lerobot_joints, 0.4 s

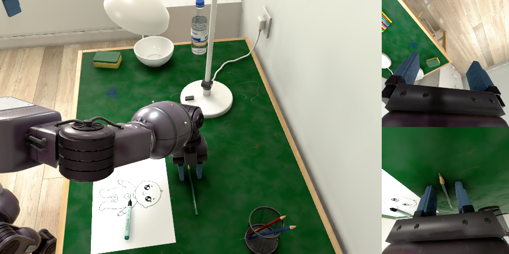R joints -44 101 58 97 -92 76 -33, 544 -644 18, -24 -23 -94, 70 -71 0, 38. L joints 154 48 -63 119 -57 100 -69, 494 -25 354, 0 0 -100, 0 100 0, 94. Torso joints 46. Camera 54 -1016 871, 54 41 -73, 60 -80 0
{"right_j1.pos": -43.7, "right_j2.pos": 100.9, "right_j3.pos": 58.2, "right_j4.pos": 96.9, "right_j5.pos": -92.0, "right_j6.pos": 76.3, "right_j7.pos": -33.5, "right_grip.pos": 41, "left_j1.pos": 154.5, "left_j2.pos": 47.7, "left_j3.pos": -62.5, "left_j4.pos": 118.5, "left_j5.pos": -56.5, "left_j6.pos": 99.8, "left_j7.pos": -69.1, "left_grip.pos": 100, "t1.pos": 46.4}

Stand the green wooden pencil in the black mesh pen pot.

{"right_j1.pos": -43.7, "right_j2.pos": 100.8, "right_j3.pos": 58.1, "right_j4.pos": 96.9, "right_j5.pos": -92.1, "right_j6.pos": 76.3, "right_j7.pos": -33.6, "right_grip.pos": 0, "left_j1.pos": 154.5, "left_j2.pos": 47.6, "left_j3.pos": -62.5, "left_j4.pos": 118.5, "left_j5.pos": -56.5, "left_j6.pos": 99.9, "left_j7.pos": -69.0, "left_grip.pos": 100, "t1.pos": 46.5}
